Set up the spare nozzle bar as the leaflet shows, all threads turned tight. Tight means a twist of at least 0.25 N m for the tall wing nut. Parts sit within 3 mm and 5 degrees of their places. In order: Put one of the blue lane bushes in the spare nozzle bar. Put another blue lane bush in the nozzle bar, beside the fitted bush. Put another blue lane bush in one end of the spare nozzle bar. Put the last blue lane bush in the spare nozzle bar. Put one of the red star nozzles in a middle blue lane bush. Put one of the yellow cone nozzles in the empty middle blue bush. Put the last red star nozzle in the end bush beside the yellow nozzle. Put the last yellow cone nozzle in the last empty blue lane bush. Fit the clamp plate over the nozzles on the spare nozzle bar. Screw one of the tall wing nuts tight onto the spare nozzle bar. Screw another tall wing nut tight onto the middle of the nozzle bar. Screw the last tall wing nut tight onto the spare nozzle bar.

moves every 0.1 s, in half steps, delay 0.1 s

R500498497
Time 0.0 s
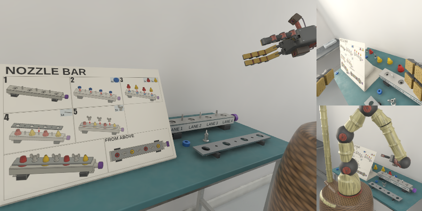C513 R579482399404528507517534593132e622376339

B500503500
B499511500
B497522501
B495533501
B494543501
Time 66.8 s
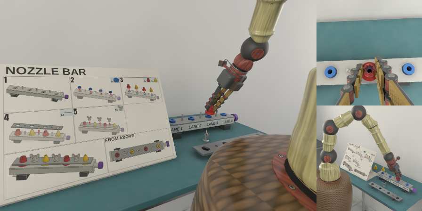C513 R562537430475583549589500545024e567393337

R496500502
R493504505
hold
hold
hold
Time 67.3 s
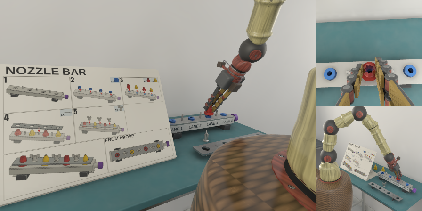C513 R562538431475583549589501545024e566394338

hold
hold
hold
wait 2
R498502496
R498508496
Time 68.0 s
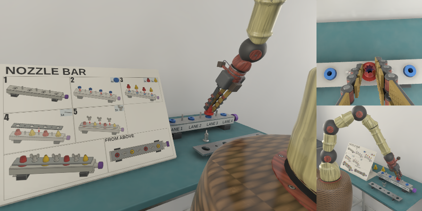C513 R562538431475583549589500545024e566394338

R500510497
R498508499
R500510497
R498510496
hold
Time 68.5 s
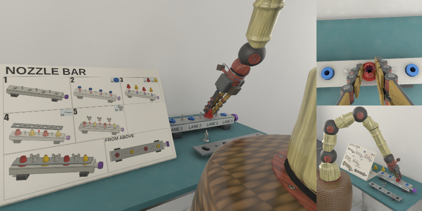C513 R562541431475583549590500545024e567396340

hold
hold
R498498496500500500515
hold
hold
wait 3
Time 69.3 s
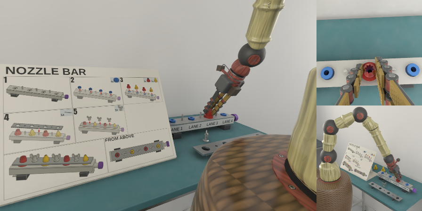C513 R561541431475583550590500545031e567397340

hold
hold
R500482500
R498456499
R482438501500494500500
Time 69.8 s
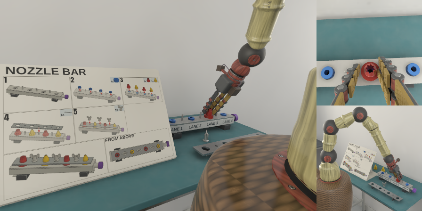C513 R562541431475583549590500545039e567396340

R449438503500484500500
R416460510500474500500
R395490514500466500500
R386512515500464500500
R385518516502464501500
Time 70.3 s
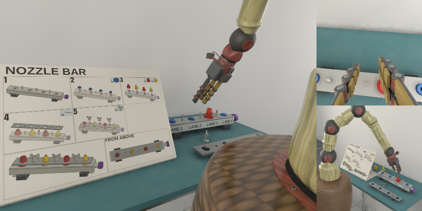C513 R547530432468583545581500559039e561389339

R386520512502464501500
R387520510500464503500
R386520509500466503500
R385520506502466501500
R386516496502468501500
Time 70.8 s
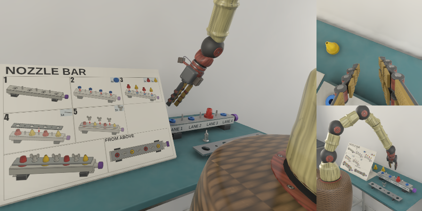C513 R514537437454584531556500583039e548398351

R387512485502474501500
R392506468502480504500
R399500450500488503500
R421506448502492501500
R451522459502492501500
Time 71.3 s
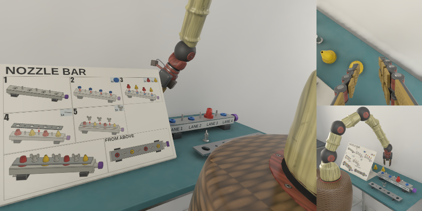C513 R488540431449583522540500591039e538400352

R479530475500492503500
R495516493
hold
R504496498500500500500
hold
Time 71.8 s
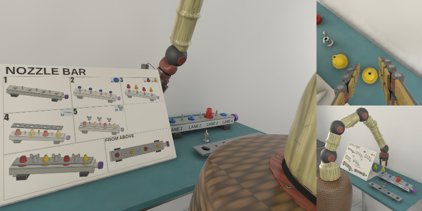C513 R481545426448583520536500593039e534403352

hold
R502520497
R504542498
R504556495
R503546500
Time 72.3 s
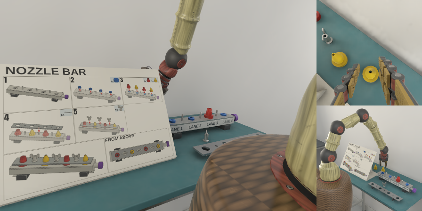C513 R481549426448583520536500593039e533406354

R504528495
R502506497
hold
hold
hold
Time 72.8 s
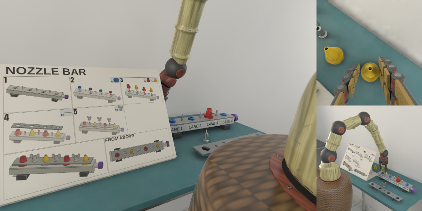C513 R481556426448583520536500593039e533411356

hold
R503498500
R504498501
hold
hold
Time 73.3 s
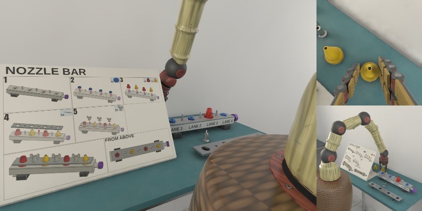C513 R482556426448583520536500593039e533411356

hold
R501496498500500500478
hold
hold
hold
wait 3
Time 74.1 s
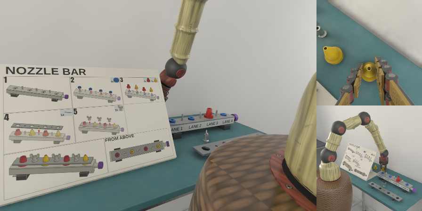C513 R482556426448583520536500593025e533411356

hold
hold
R501496498500500500490
R502482497
R504456498
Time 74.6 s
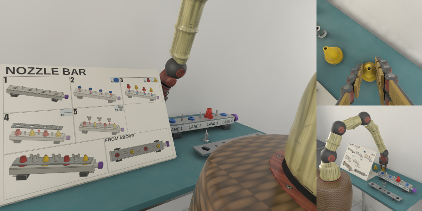C513 R482556426448583520536500593024e533411356

R527436501500506500500
R563434504500514500500
R593440502500522500500
R607448500499526502500
R611456496500530500500
